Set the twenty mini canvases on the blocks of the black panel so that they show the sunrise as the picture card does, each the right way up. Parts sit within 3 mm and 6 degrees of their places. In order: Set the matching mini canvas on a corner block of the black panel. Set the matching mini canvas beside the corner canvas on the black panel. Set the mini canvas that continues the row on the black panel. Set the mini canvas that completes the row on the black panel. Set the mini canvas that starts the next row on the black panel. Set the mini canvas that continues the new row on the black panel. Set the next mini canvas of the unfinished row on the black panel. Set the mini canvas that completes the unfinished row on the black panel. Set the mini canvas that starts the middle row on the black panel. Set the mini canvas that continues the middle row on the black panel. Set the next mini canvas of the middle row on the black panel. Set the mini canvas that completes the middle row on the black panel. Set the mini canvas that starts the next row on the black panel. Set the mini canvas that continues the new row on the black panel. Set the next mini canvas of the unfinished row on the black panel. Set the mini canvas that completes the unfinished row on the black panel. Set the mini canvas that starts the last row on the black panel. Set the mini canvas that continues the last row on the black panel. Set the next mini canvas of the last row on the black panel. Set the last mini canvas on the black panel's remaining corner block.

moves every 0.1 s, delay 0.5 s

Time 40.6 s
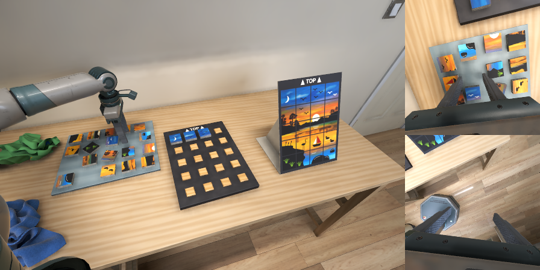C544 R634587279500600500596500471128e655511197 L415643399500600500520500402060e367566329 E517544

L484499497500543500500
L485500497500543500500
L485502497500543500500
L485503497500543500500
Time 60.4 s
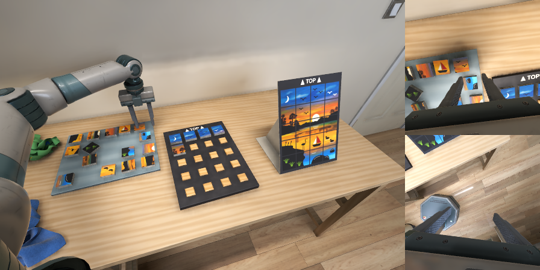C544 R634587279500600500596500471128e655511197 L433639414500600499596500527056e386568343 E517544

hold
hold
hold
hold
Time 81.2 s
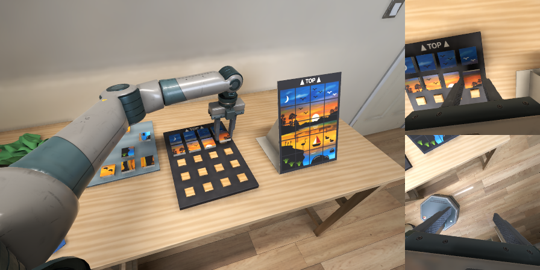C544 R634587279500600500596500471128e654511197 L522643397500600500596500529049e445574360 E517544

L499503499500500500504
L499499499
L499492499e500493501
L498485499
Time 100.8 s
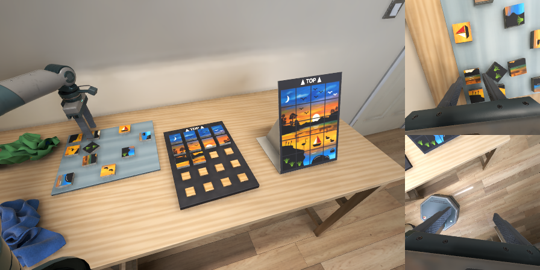C544 R634586279500600500596500471128e655511197 L376643406500600500524500403060e362564323 E517544

L501506499
L501503499
hold
hold
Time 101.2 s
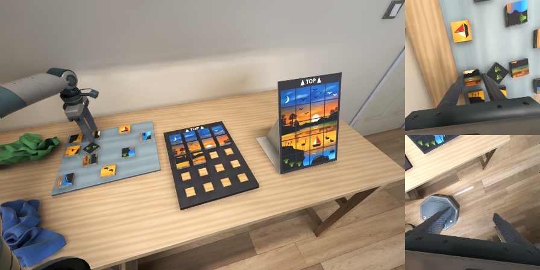C544 R634587279500600500596500471128e655511197 L376647405500600500524500403060e362564323 E517544

L500499499500501500485
hold
hold
L500499499500500500493
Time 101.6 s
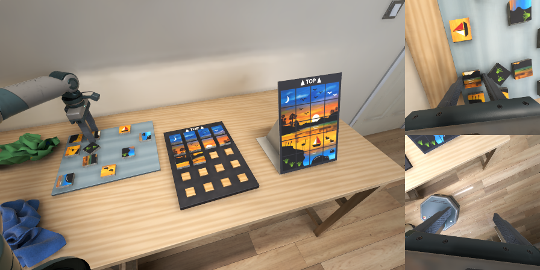C544 R634587279500600500596500471128e655512197 L376649405500600500524500403060e362565323 E517544

L500498499
L500492499
L501485499501499500504
L505477498501498500500
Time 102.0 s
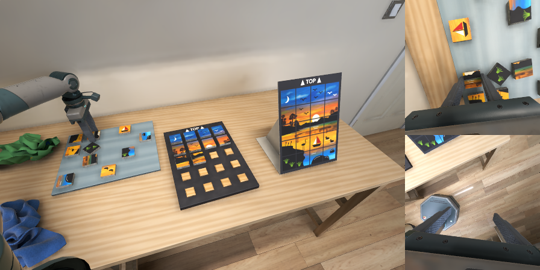C544 R634587279500600500596500471128e655512197 L376649405500600500523500403050e362565323 E517544

L512473497500496500500
L526473494500491500500
L540476490500486500500
L555482486500481500500
L565489484499478500500e508496510
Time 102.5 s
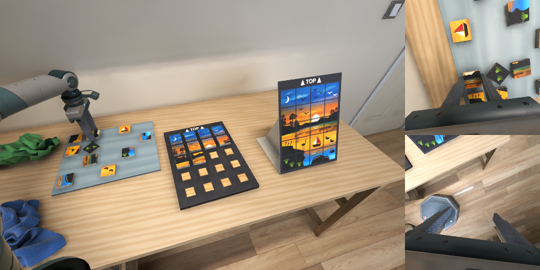C544 R634587279500600500596500471128e655512197 L376647405500600500524500403049e362565323 E517544

L572494483499476499500e512500514
L574497483499474499500e516502518
L575498483500474499500e518505519
L575499482500474499500e522507522
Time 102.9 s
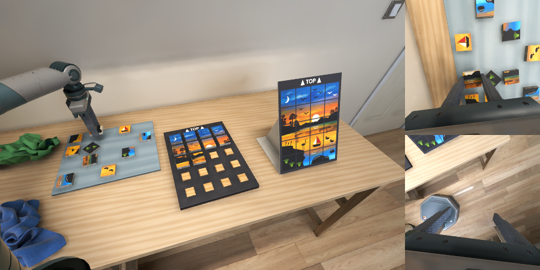C544 R634587279500600500596500471128e655511197 L385639404499600501534501406049e361562322 E517544

L575499482500474499500e525507524
L575499482500474499500e529506527
L575499483500474499500
L575499483499474500500
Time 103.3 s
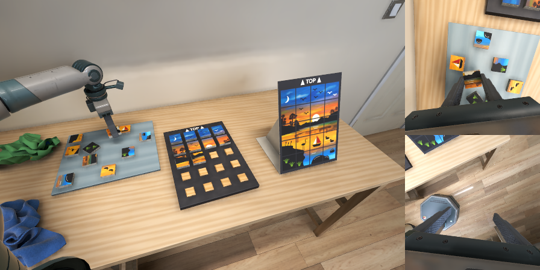C544 R634587279500600500596500471128e655511197 L408637399499600500558501418049e364562325 E517544

L575499482499474500500
L575499482499474500500
L575499482500474499500
L574499482500474499500e549507528
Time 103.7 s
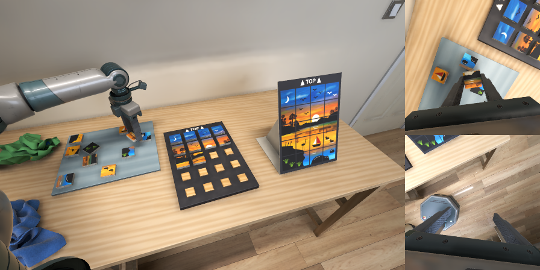C544 R634587279500600500596500471128e655511197 L432637394500600501579501438049e371564332 E517544

L574499483500474499500e552506527
L574499483500474499500
L574501483500474500500
L574502483500474500500
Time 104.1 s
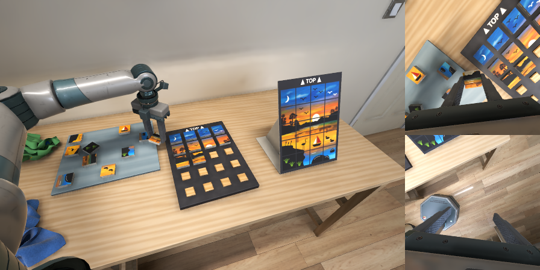C544 R634586279500600500596500471128e655511197 L456637388499600500593501463049e383566342 E517544

L571505483501475500500
L565508484501477499500
L553509487501481499500e546509509
L540508490500486499500
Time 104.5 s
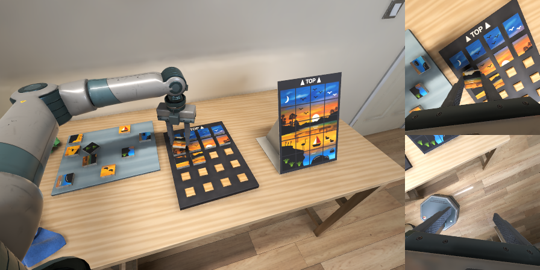C544 R634587279500600500596500471128e655511197 L480637383500600499600500491049e399569351 E517544

L524505494500491499500
L512503496
hold
hold
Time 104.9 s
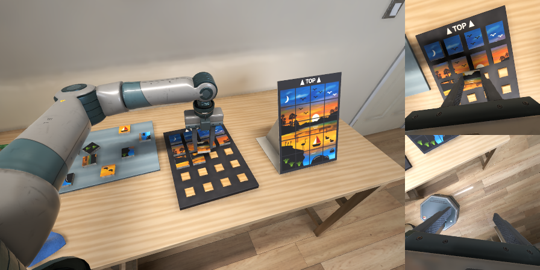C544 R634587279500600500596500471128e654511197 L502639378499600500598501519049e418573357 E517544

hold
hold
L499499500
hold
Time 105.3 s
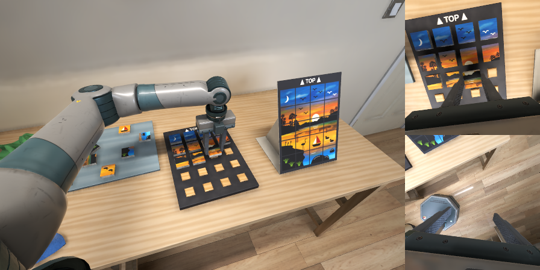C544 R634587279500600500596500471128e654511197 L510641376500600500596500529049e427574358 E517544

L498499501
hold
L498499500
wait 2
L498505500
L498511500
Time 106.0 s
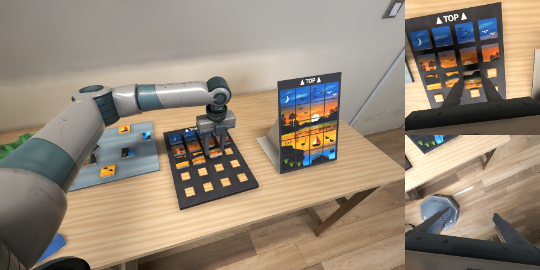C544 R634587279500600500596500471128e654511197 L511641376500600500596500529049e427574358 E517544

L498514500
L499513500
L499510499
L499508499
hold
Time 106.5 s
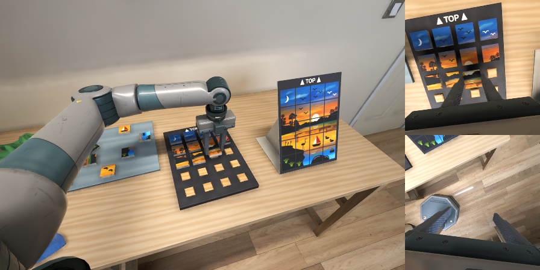C544 R634587279500600500596500471128e654511197 L510641377500600500596500529049e427574358 E517544

L499503499500500500510
L499501500500500500505
hold
hold
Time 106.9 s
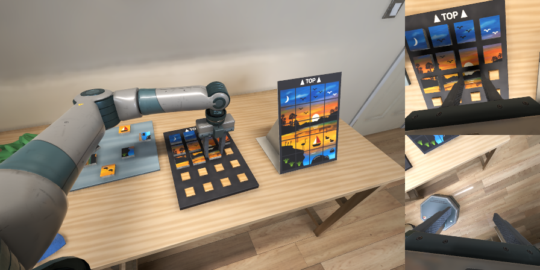C544 R634587279500600500596500471128e654511197 L510646377500600499596500529049e427577358 E517544

L499498499
L499492499
L499486499
L495480499501503500500
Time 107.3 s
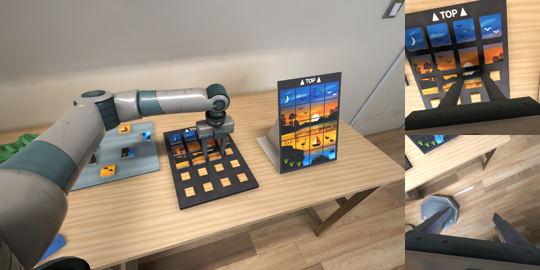C544 R634587279500600500596500471128e654511197 L510647377500600499596500529055e427578358 E517544

L488478499500508500500
L475479498500517500500
L463481498500525500506
L452486497500534500500
L444490496500539500500e449488488
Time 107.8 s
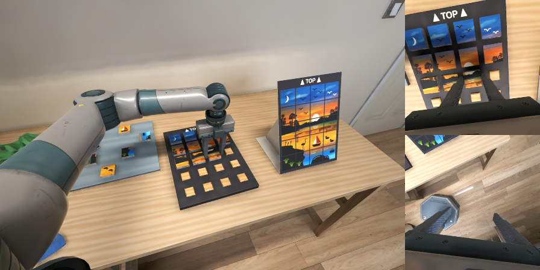C544 R634587279500600500596500471128e654511197 L510646377500600499596500529054e427577358 E517544

L439495495499543500500e444488484
L437498496499544500500
L436499496500545501500
L436499496500545501500
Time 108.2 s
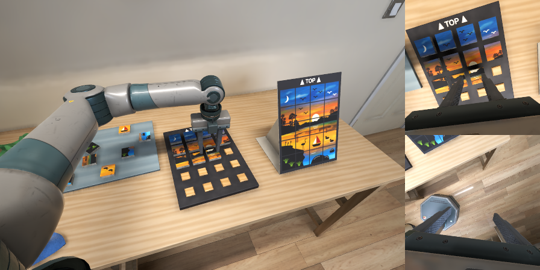C544 R634587279499600500596500471128e654511197 L504639376500600500599500514060e421573357 E517544

L436499495500545500500
L436499495499545500500
L436500495500545500500
L436499496500545501500
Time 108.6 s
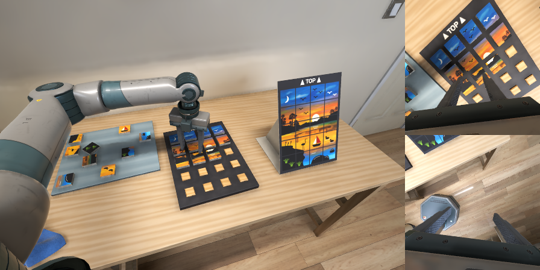C544 R634587279499600500596500471128e654512197 L486637376500600500595500469060e404569353 E517544

L437499496500546501500
L437499496500546501500e457488464
L437499496500546500500e460488463
L436499496500545500500e461487461
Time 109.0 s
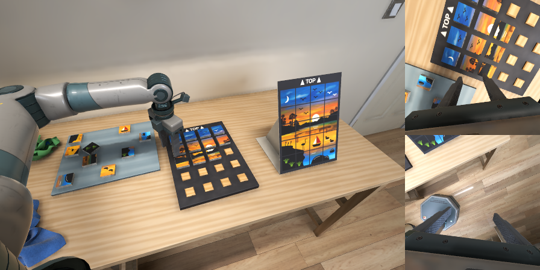C544 R634587279499600500596500471128e655512197 L466637374500600500569500427060e386567344 E517544

L436500495500545500500
L436499495500545500500
L437499496500545500500
L437500496500545501500
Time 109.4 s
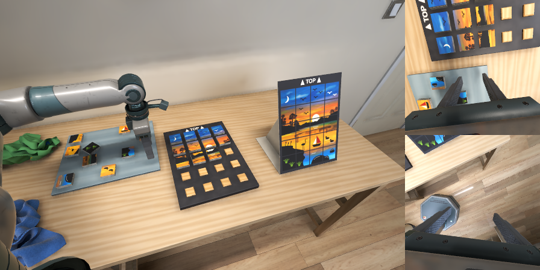C544 R634587279500600500596500471128e655512197 L446637373500600500524500403060e371564333 E517544

L437502496500545501500
L438504495500545500500
L441508495500543500500
L445511496501540500500
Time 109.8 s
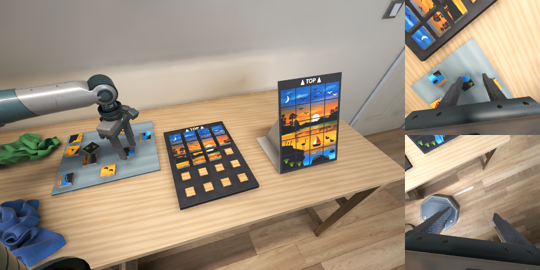C544 R634587279500600500596500471128e655511197 L426637372500600500475500403060e359560320 E517544

L455512497501533500500
L466510497501525501500
L479506498500515501500
hold
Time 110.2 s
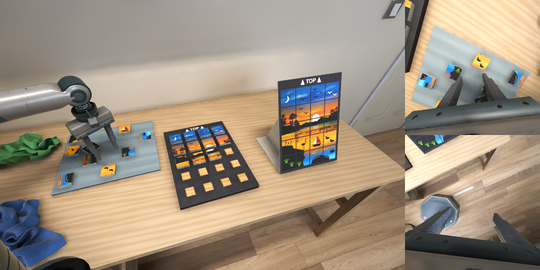C544 R634587279500600500596500471128e655511197 L406638371500600500431500427060e351558307 E517544

L496501499
hold
hold
hold
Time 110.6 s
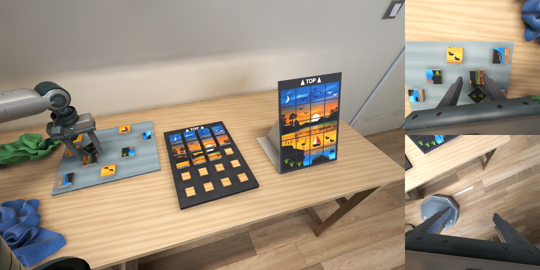C544 R635587280500600500596500471128e655511197 L390642370501600500409501459060e346557299 E517544

hold
hold
L501499499
hold
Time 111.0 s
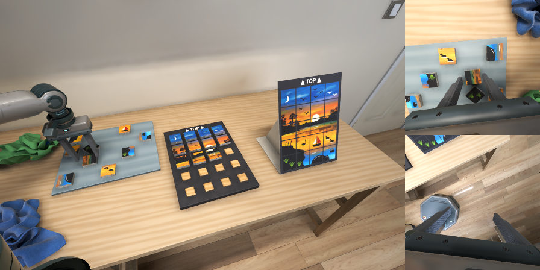C544 R635587280500600500596500471128e655511197 L387643370500600500406500465060e346556298 E517544

hold
L501499499
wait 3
L498501500
L497503502500501500500
L497508502
L498511501
L499512500
L500511499
